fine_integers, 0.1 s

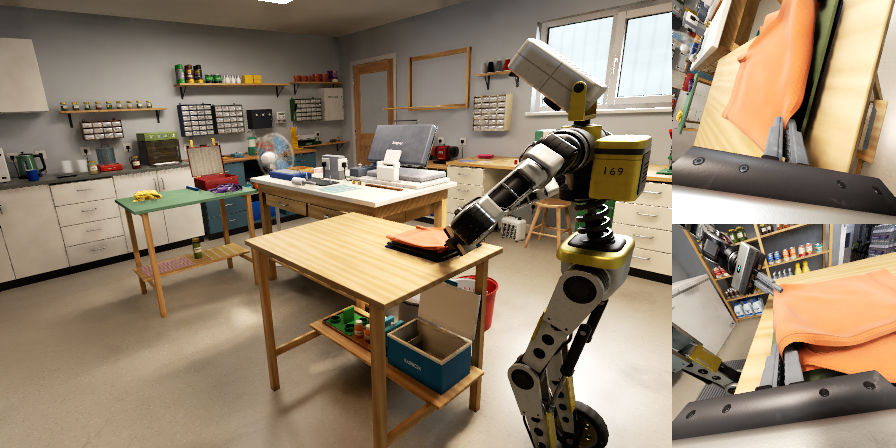R 392 -99 51, 3 96 -29, 100 -3 1, 5. L 394 111 60, 67 -49 -56, -64 2 -77, 5. Base. Camera -259 1358 549, 67 -69 -27, -72 -69 -5
39203,-9927,5097,-14426,-14103,-10790,452,39436,11073,6011,-15637,20380,-13011,534,0,0,0

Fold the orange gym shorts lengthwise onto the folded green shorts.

39042,-9894,4896,-14445,-14121,-10697,121,39355,11109,5905,-15645,20378,-12981,0,-11,1,-2
